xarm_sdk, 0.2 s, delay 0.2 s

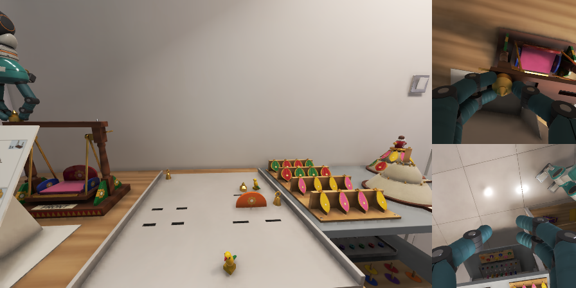R 363 -407 328, 1 1 -100, -65 76 0, 29, tips 0 -24 145, 12 23 146, -12 23 147. L 55 773 285, 0 0 -100, 84 -55 0, 17, tips 0 17 145, 12 -17 146, -12 -16 146. Base. Head 46 11. Camera 173 67 286, 68 70 -20, 72 -70 0
right.set_servo_cartesian([362.9, -407.0, 327.7, 179.9, 1.0, -139.6])
right.set_gripper_position(198)
right.move_thumb(0.0, -23.7, 145.3)
right.move_index(11.5, 22.7, 146.3)
right.move_middle(-11.5, 22.9, 146.7)
left.set_servo_cartesian([55.1, 773.1, 285.4, -179.8, 0.1, 56.8])
left.set_gripper_position(114)
left.move_thumb(0.0, 17.4, 144.8)
left.move_index(11.5, -16.9, 146.1)
left.move_middle(-11.5, -16.2, 146.4)
base.move(0.0, 0.0, 0.0)
head.move(45.8, 11.5)

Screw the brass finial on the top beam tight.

right.set_servo_cartesian([362.5, -406.9, 327.4, 179.9, 1.0, -139.6])
right.set_gripper_position(201)
right.move_thumb(0.0, -23.9, 145.6)
right.move_index(11.5, 23.0, 146.4)
right.move_middle(-11.5, 23.3, 146.8)
left.set_servo_cartesian([54.1, 771.8, 285.4, -180.1, 0.1, 19.9])
left.set_gripper_position(13)
left.move_thumb(0.0, 6.1, 140.8)
left.move_index(11.5, -8.0, 143.1)
left.move_middle(-11.5, -6.3, 143.4)
base.move(0.1, 0.0, 0.0)
head.move(45.6, 11.5)
